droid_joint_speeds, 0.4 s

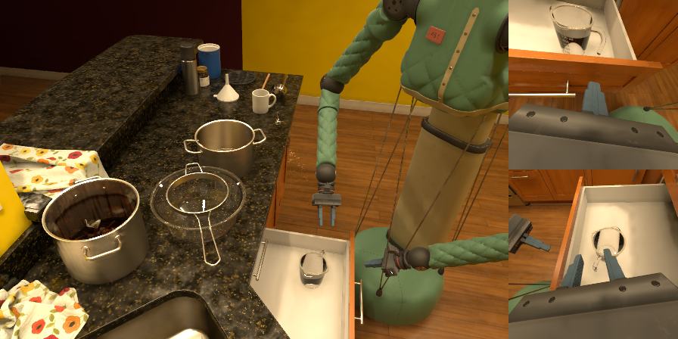R joints -3 37 -50 101 -146 20 -21, 479 -79 684, 45 63 -64, 85 -51 9, 38. L joints 2 39 -67 85 -139 -4 -20, 399 106 562, 45 -68 -57, -83 -55 0, 0. Torso joints 915. Camera 1318 665 1799, -43 -66 -61, -84 54 0

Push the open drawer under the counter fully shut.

[-0.06, 0.09, 0.04, 0.12, -0.02, 0.02, 0.05, 0.65, 0.07, -0.07, -0.04, -0.08, 0.00, 0.00, 0.02, 1.00, -0.003]
